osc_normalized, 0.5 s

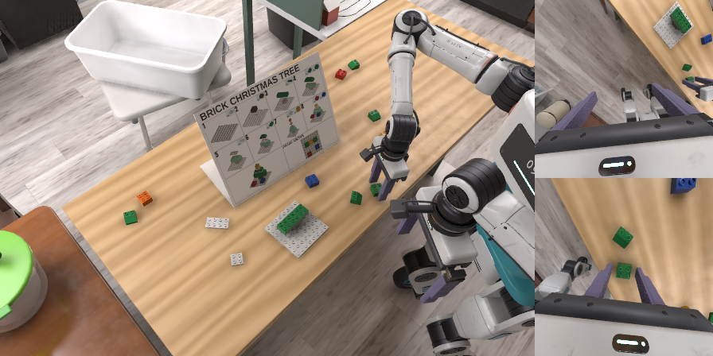R 332 -209 19, 0 0 -100, 10 -99 0, 54. L 420 132 289, 0 0 -100, 0 -100 0, 128. Base. Camera 738 399 1001, -7 -57 -82, -99 13 0

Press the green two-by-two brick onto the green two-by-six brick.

[0.000, 0.000, 0.000, 0.000, 0.000, 0.000, 0.79, 0.000, 0.000, 0.000, 0.000, 0.000, 0.000, -1.00, 0.000, 0.000, 0.000]
